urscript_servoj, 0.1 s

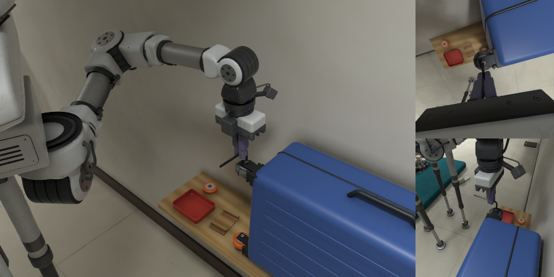R joints -61 108 73 122 70 93 -82, 636 -24 376, 8 2 -100, 31 -95 1, 4. Torso joints 505. Base. Camera 285 -598 878, 34 75 -57, 90 -43 -2
servoj([-1.0633, 1.8845, 1.2730, 2.1223, 1.2292, 1.6308, -1.4356])
rq_move(246)
set_torso([0.505])
set_base([0.000, 0.000, 0.0000])

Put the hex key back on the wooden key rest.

servoj([-1.0720, 1.8817, 1.2697, 2.1258, 1.2293, 1.6326, -1.4266])
rq_move(255)
set_base([0.000, 0.000, 0.0003])
